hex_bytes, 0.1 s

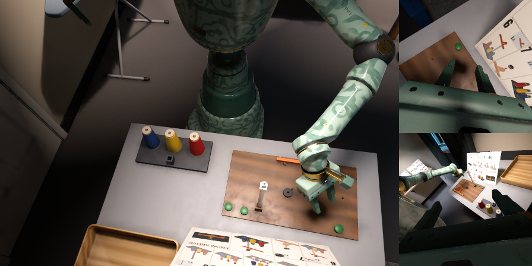R -299 504 670, 65 40 -64, -75 23 -62, 110. L 261 883 244, 28 87 -42, -84 1 -54, 45. Base. Camera 1020, -9 87 48, 99 10 0

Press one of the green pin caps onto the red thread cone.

80080080080080080000086F79F8FB85A7E9763982800800800
